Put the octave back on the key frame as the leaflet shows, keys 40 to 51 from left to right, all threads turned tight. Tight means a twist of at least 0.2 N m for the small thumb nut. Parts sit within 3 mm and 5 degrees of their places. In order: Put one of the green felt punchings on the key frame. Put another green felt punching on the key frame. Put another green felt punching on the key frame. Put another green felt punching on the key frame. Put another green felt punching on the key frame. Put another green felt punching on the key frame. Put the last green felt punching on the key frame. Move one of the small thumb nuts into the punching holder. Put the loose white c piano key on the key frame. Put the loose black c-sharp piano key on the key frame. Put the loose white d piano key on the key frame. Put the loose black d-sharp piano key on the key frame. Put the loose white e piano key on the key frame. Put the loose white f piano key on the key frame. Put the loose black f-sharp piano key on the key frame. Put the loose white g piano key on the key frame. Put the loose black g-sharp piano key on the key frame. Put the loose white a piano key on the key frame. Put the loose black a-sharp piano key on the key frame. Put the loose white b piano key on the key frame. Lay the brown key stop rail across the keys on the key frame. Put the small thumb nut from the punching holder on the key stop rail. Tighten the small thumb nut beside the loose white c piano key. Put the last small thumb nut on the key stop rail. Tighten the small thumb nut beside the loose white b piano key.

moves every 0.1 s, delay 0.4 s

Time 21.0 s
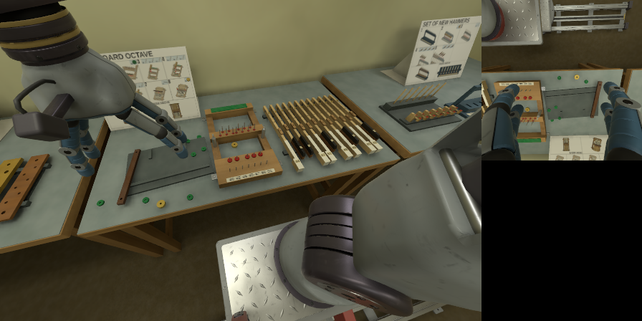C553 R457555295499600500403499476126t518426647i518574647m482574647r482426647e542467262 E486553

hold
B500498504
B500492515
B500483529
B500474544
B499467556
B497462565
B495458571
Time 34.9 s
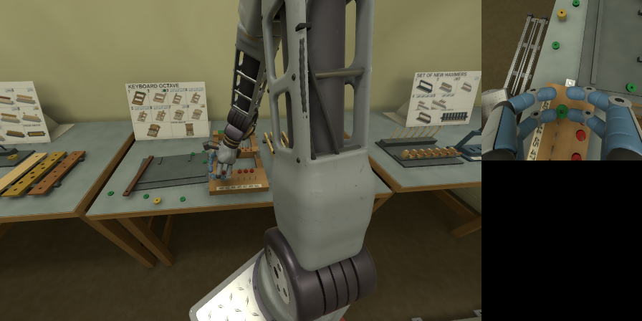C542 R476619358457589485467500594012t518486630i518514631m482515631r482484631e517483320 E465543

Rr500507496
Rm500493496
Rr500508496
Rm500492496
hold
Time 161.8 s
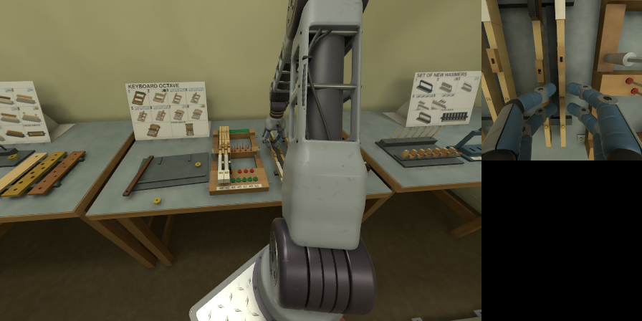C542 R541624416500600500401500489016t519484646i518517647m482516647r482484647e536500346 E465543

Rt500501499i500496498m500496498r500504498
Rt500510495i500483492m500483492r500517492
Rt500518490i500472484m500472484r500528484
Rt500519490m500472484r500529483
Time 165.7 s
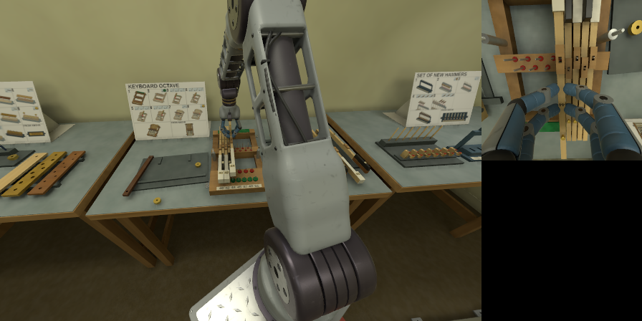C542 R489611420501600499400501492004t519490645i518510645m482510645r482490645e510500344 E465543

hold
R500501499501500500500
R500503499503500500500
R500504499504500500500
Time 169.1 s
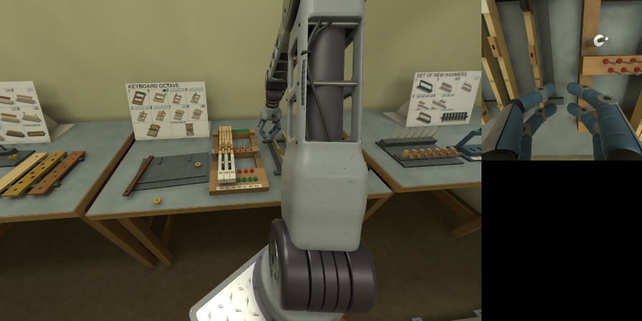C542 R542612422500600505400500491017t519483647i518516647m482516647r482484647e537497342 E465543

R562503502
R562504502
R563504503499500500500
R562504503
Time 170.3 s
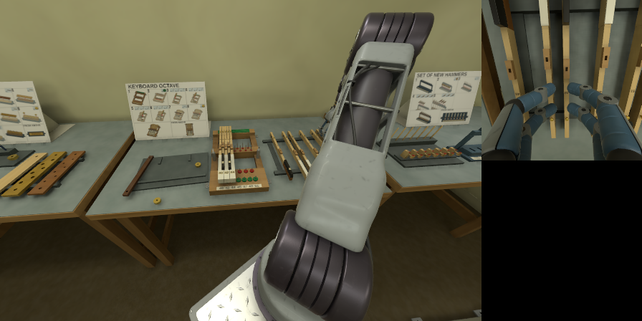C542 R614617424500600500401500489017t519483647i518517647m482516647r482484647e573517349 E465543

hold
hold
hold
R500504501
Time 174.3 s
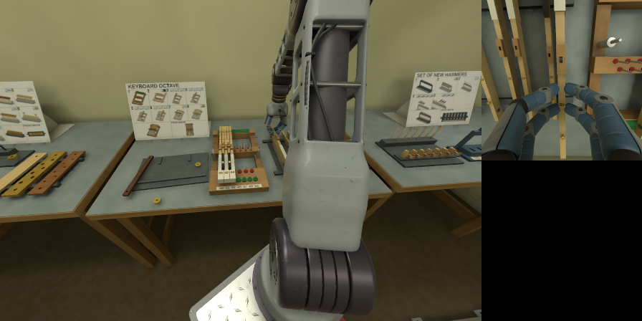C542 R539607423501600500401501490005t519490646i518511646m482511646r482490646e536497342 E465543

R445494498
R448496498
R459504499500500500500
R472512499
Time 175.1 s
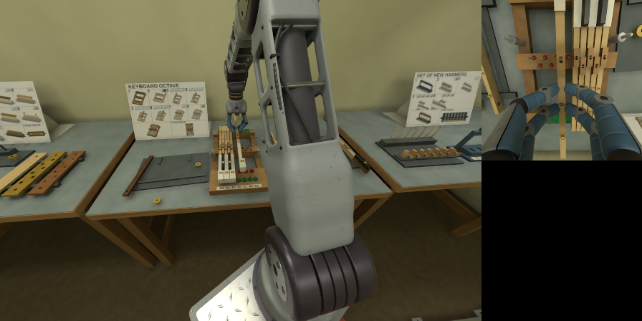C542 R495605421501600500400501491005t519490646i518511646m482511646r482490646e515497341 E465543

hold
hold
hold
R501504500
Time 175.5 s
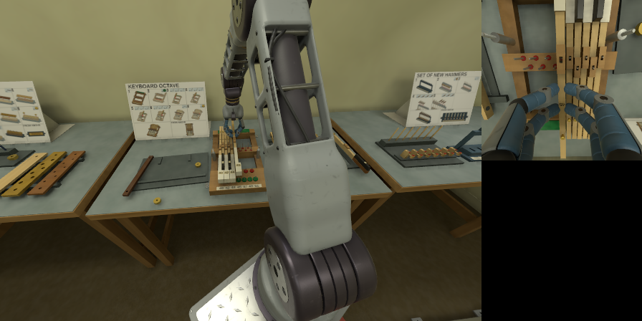C542 R493610421500600500400500491005t519490646i518511646m482511646r482490646e512499343 E465543

R501507499499500500500
R500508499
R500506500
R500505500
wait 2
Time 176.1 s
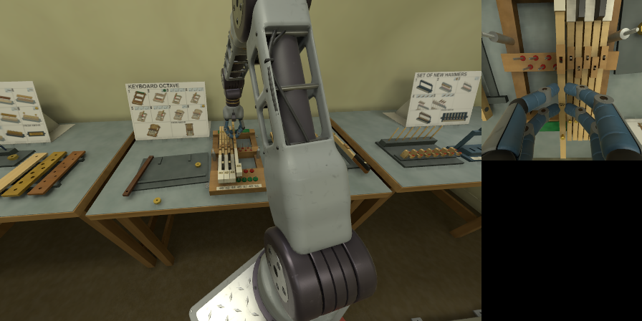C542 R493611421500600500400500491005t519490646i518511646m482511646r482490646e513500343 E465543

Rr500521490
hold
R500500500501500500500
R499502499503500500500
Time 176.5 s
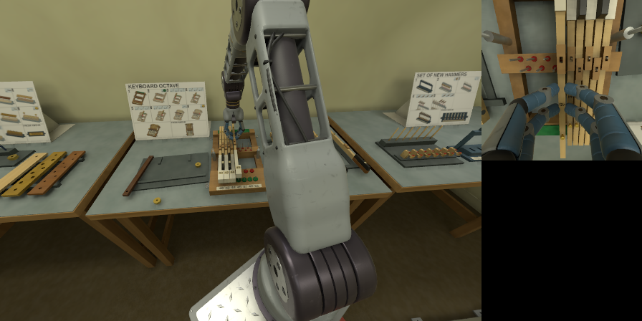C542 R493613421500600499400500491005t519490646i518511646m482511646r482490646e512500344 E465543

R499503499504500501500
R500504498504500501500t500511495i500483492m500483492r500516493
R500504499504500500500t500504499i500494498m500494498r500506498
R500503499503500500500t500499500i500501500m500501500r500499500
R500502500
Ri500501500
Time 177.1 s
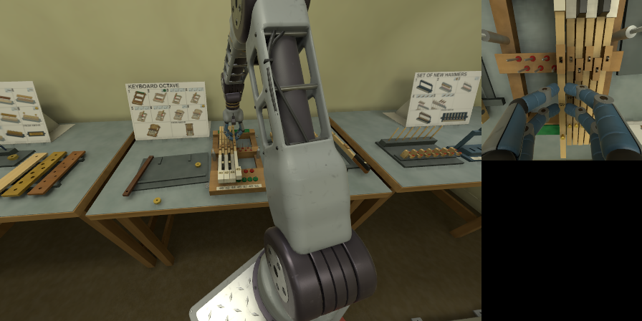C542 R493614420500600503400500491005t519490646i518511646m482511646r482490646e512499343 E465543

Rt500500499m500500499r500499500
Rt500497500i500502500m500502500r500497500
Rt500494500i500505500m500505500r500495500
hold
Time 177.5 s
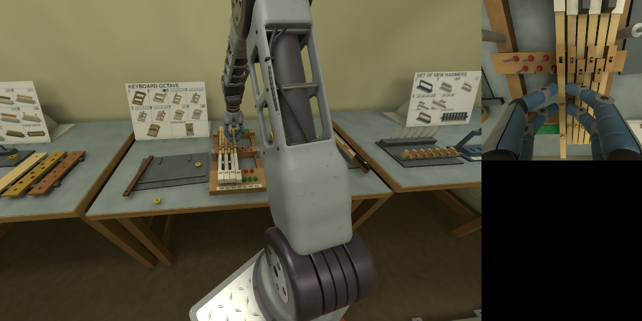C542 R493615420499600507400500491009t519488647i518513646m482513647r482488646e512498342 E465543

Rt500497500i500503500
hold
hold
R500492499
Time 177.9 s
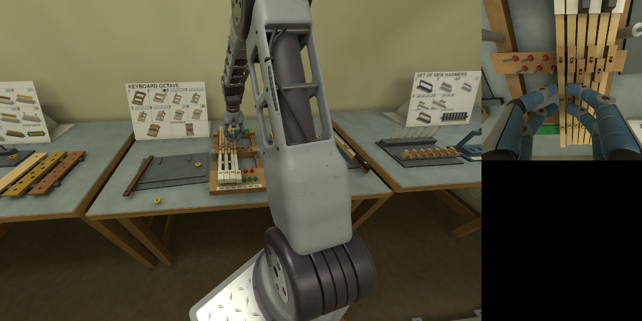C542 R493615420499600507400500491014t519485646i518515646m482515646r482485646e512498342 E465543

R503484499t500501500i500499500m500499500r500501500
R513484498t500503499i500495499m500495499r500505499
R526490496t500501500i500499500m500499500r500501500
R543496492499500500500t500504499i500494498m500494498r500505498
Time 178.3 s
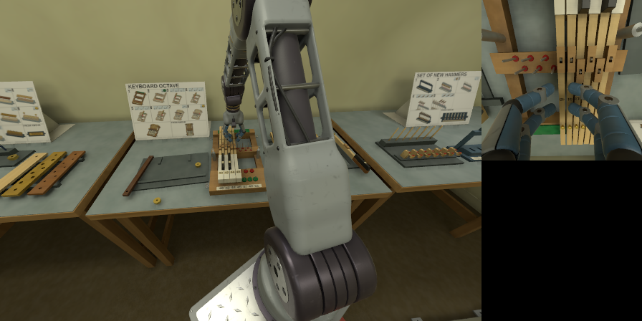C542 R493615420499600507400500491020t519482646i518518647m482518647r482483646e512498342 E465543

R556500489t500500501i500501501m500501501r500498501
R562503488499500500500
R563503487t500498501i500503501m500503501
R564503488499499499500
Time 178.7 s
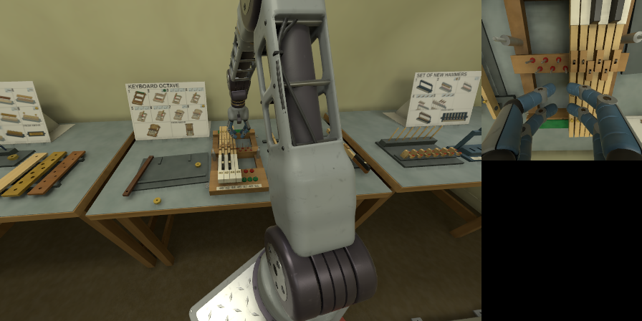C542 R500610419499600507400500491015t519484646i518515646m482515646r482485646e516495339 E465543

R564502488
R563502488498500499500
R563502487
R564504488499500500500
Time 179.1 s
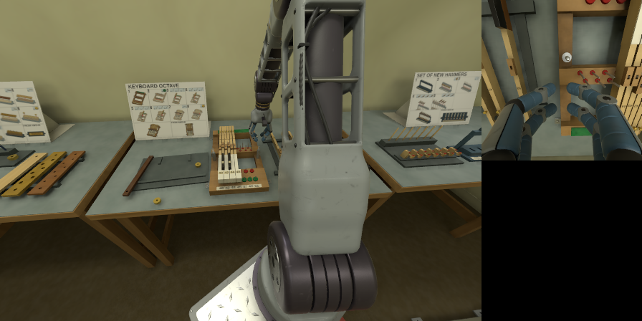C542 R527611414499600506400499491016t519484647i518516647m482516647r482484647e527491336 E465543

R564503488499499500500
R564503488
R563503487499500499500
R563503488499500499500
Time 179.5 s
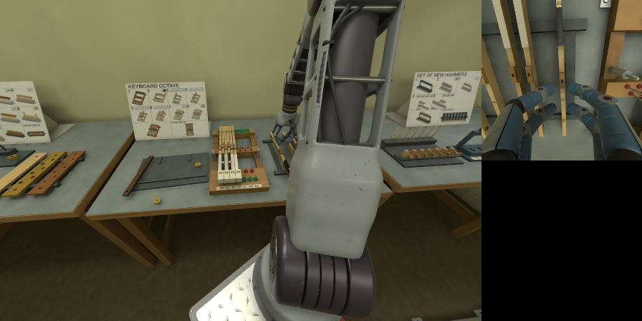C542 R554612408499600504400500490017t519483647i518516647m482517647r482483647e540491334 E465543

R563503488499500499500
R564503488499500499500
R564503488
R564503488499500499500
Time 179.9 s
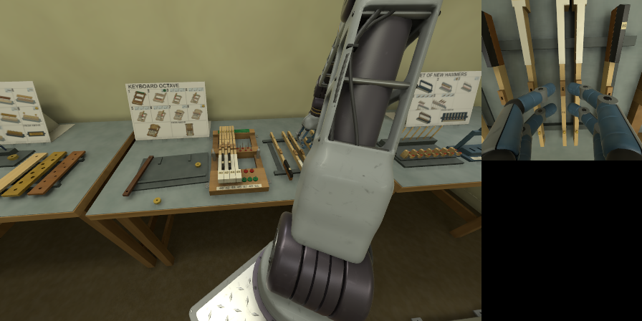C542 R581613403499600503401499490017t519483647i518516647m482517647r482483647e553492333 E465543

R563503488
R560503489499500500500
R556503489499500500500
R546504491499499499500
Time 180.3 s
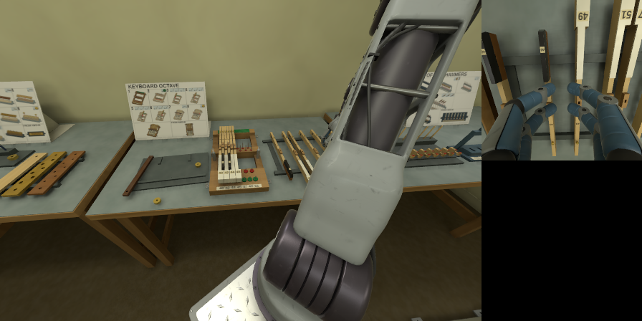C542 R609614398499600502401500490017t519483647i518516647m482517647r482483647e566497332 E465543

R533505494
R518508497
R507511498
R501508500
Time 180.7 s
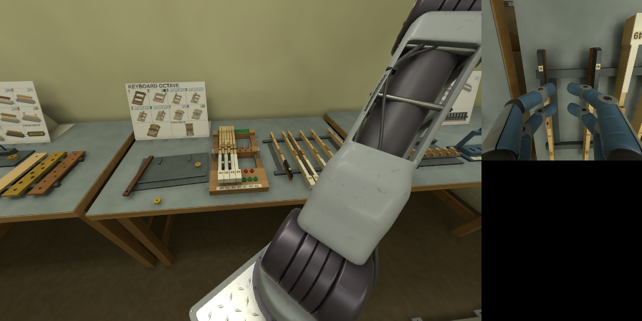C542 R633616393499600500401499489017t519483647i518516647m482517647r482483647e580504332 E465543

hold
hold
hold
hold
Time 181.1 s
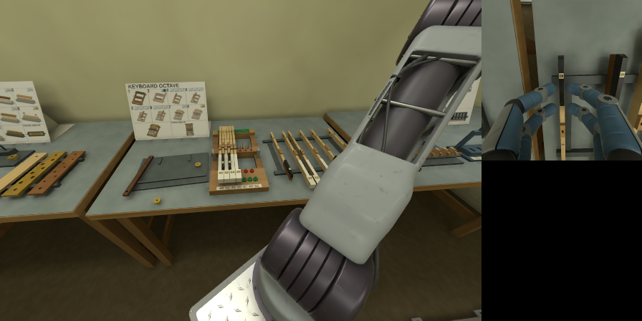C542 R640619392500600500401500488017t519483647i518516647m482517647r482483647e586509332 E465543

R500505500
R500510500t500502500i500498500m500498500r500502500
R500512499t500506500i500495500m500495500r500505500
R500509499r500506500
R500506499501500500500t500506500i500495500m500495500r500506500
Rt500506500i500495500m500495500r500506500
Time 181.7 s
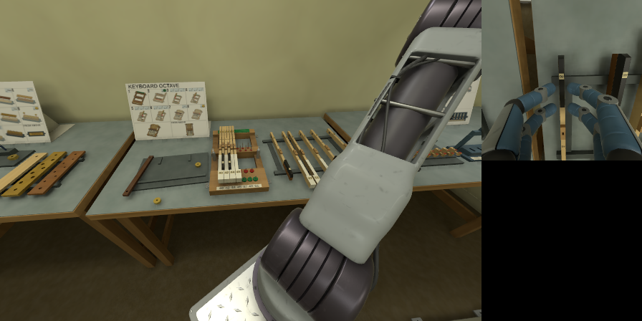C542 R640621392500600500401500489017t519483647i518516647m482517647r482483647e586509333 E465543

Rt500501500i500499500m500499500r500501500
Rt500511495i500484493m500485493r500515493
Rt500520488i500470483m500471483r500529483
Rt500527483i500462474m500462475r500538474
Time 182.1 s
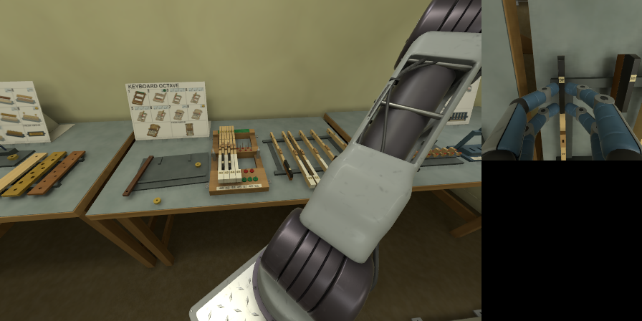C542 R641624391500600501401500489007t519489647i518512647m482512647r482489647e587511333 E465543

Rr500536475
hold
R500499501m500464476r500535476
R500492501
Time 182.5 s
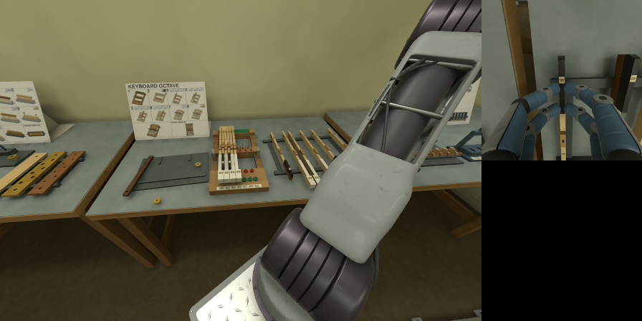C542 R640624391500600501401500489003t519491646i518511646m482510646r482491646e587510333 E465543

R500484500
R498475500
R493472500
R479478499
R465487499
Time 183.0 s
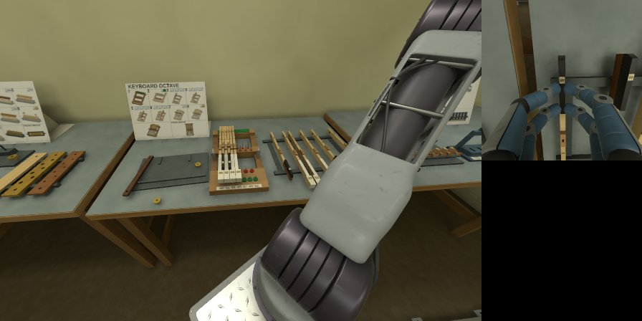C542 R640622392500600501401500489003t519492646i518511646m482510646r482492646e587510333 E465543

R453493498
R448494498500501500500
R446494497
R446494497
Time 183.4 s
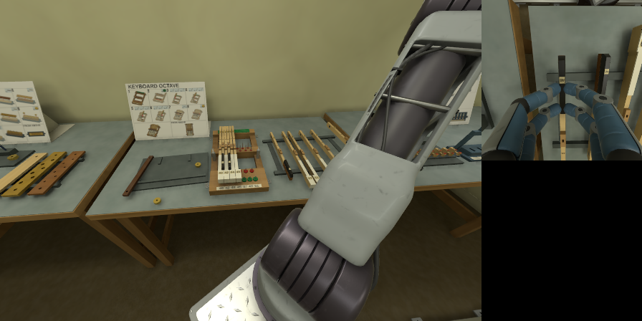C542 R634612391500600501401500489003t519492646i518511646m482510646r482492646e582504330 E465543

R446494497500500501500
R446494498
R446494498
R446494497
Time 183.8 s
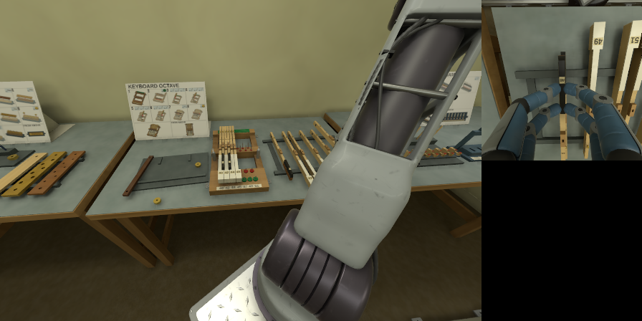C542 R612610390501600501401501490002t519492646i518511646m482510646r482492646e570495327 E465543

R446494497
R445494498
R445494498500501500500
R446494497
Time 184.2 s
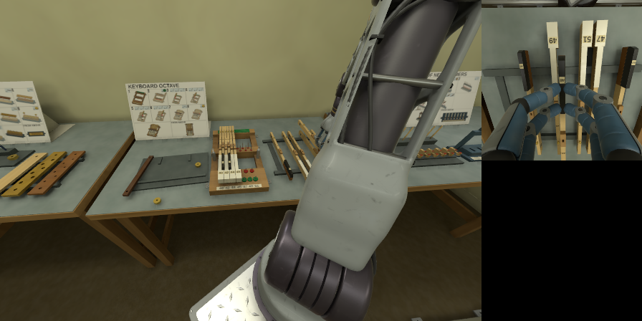C542 R589608389500600500401500489002t519492646i518511646m482510646r482492646e557488324 E465543

R446495497
R446495498500500501500
R446494498
R447494498
